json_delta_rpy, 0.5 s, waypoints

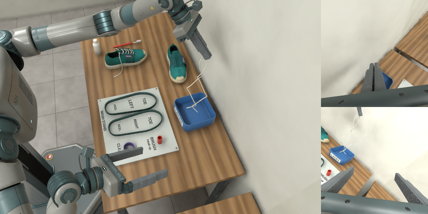R 535 -388 375, 90 20 -37, 36 -83 43, 128. L 840 -51 436, 50 -41 -76, -64 -77 0, 2. Base. Camera 482 -684 1114, 15 54 -83, 97 -26 1

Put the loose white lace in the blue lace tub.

{"right": {"position": {"x": -0.5, "y": -0.3, "z": 0.0}, "rotation": {"roll": -0.1, "pitch": -0.1, "yaw": 0.0}}, "left": {"position": {"x": 0.5, "y": 0.7, "z": -215.2}, "rotation": {"roll": 0.0, "pitch": 0.1, "yaw": 0.0}, "grip": 0.02}}
